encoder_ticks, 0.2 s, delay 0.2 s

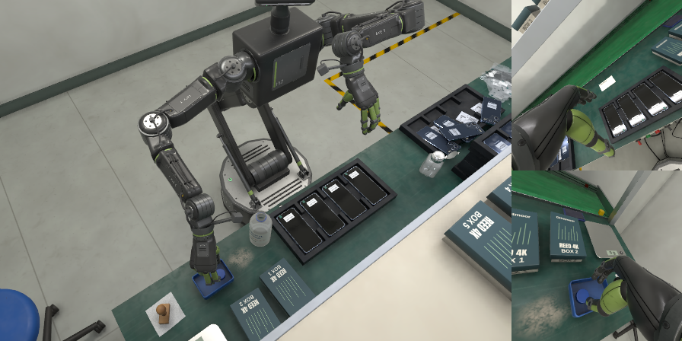R joints 65 82 -72 83 65 -50 51, 500 -583 78, 9 11 -99, 78 -63 0, 36, tips 15 21 124, 24 72 125, 6 72 125, -10 41 66, -21 40 59. L joints 122 15 -87 103 86 -93 88, 426 -24 331, 0 0 -100, -100 0 0, 96, tips 15 12 123, 21 -106 124, 4 -106 125, -13 -107 122, -28 -104 102. Torso joints 321. Camera 856 -711 1129, -46 34 -82, 58 81 2
2790,2981,1226,2988,2792,1476,2628,36,15,21,124,24,72,125,6,72,125,-10,41,66,-21,40,59,3442,2224,1060,3221,3029,991,3044,96,15,12,123,21,-106,124,4,-106,125,-13,-107,122,-28,-104,102,321

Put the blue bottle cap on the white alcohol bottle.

2770,2972,1217,2991,2780,1497,2643,36,15,21,124,24,72,126,6,73,125,-10,41,65,-22,40,59,3442,2223,1060,3221,3029,991,3044,96,15,12,123,21,-106,124,4,-106,125,-13,-107,122,-28,-104,102,321
